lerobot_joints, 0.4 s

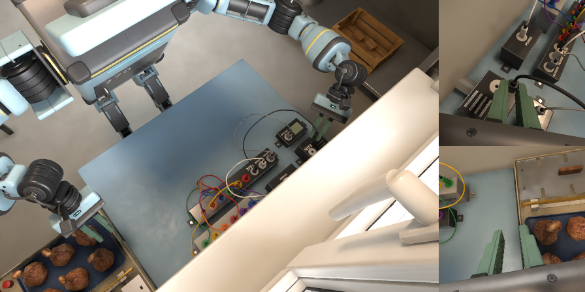R joints 143 80 -106 134 70 -69 52, 476 -335 197, 57 6 -82, 10 -99 0, 23. L joints 89 52 -50 74 -74 74 122, 627 318 127, 25 -67 -70, -93 -36 1, 12. Torso joints 376. Base. Camera 722 -190 991, -28 27 -92, 65 76 3
{"right_j1.pos": 142.7, "right_j2.pos": 80.3, "right_j3.pos": -106.4, "right_j4.pos": 134.2, "right_j5.pos": 70.4, "right_j6.pos": -69.3, "right_j7.pos": 52.2, "right_grip.pos": 21, "left_j1.pos": 89.4, "left_j2.pos": 52.1, "left_j3.pos": -49.5, "left_j4.pos": 73.7, "left_j5.pos": -73.7, "left_j6.pos": 74.0, "left_j7.pos": 122.4, "left_grip.pos": 11, "t1.pos": 375.7, "forward.pos": 0.0, "left.pos": 0.0, "turn_left.pos": 0.0}

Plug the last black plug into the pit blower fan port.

{"right_j1.pos": 142.7, "right_j2.pos": 80.4, "right_j3.pos": -106.4, "right_j4.pos": 134.2, "right_j5.pos": 70.5, "right_j6.pos": -69.2, "right_j7.pos": 52.1, "right_grip.pos": 21, "left_j1.pos": 90.4, "left_j2.pos": 47.4, "left_j3.pos": -50.5, "left_j4.pos": 65.9, "left_j5.pos": -75.3, "left_j6.pos": 73.8, "left_j7.pos": 117.9, "left_grip.pos": 0, "t1.pos": 375.7, "forward.pos": -0.1, "left.pos": 0.0, "turn_left.pos": 0.0}
